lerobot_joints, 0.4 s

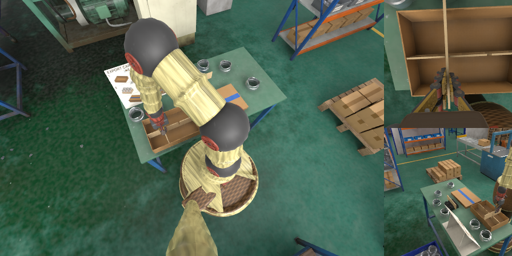R joints -11 13 42 113 -2 12 27, 414 73 124, 1 -1 -100, -24 -97 0, 4. Torso joints 403. Base. Camera 24 156 1020, 30 -25 -92, -62 -78 0
{"j1.pos": -10.9, "j2.pos": 12.6, "j3.pos": 42.0, "j4.pos": 113.0, "j5.pos": -1.7, "j6.pos": 11.9, "j7.pos": 26.5, "grip.pos": 3, "t1.pos": 403.0, "forward.pos": 0.0, "left.pos": 0.0, "turn_left.pos": 0.0}

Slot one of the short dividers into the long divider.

{"j1.pos": -10.9, "j2.pos": 13.8, "j3.pos": 42.6, "j4.pos": 112.1, "j5.pos": -1.8, "j6.pos": 11.1, "j7.pos": 26.6, "grip.pos": 0, "t1.pos": 403.1, "forward.pos": 0.0, "left.pos": 0.0, "turn_left.pos": 0.0}
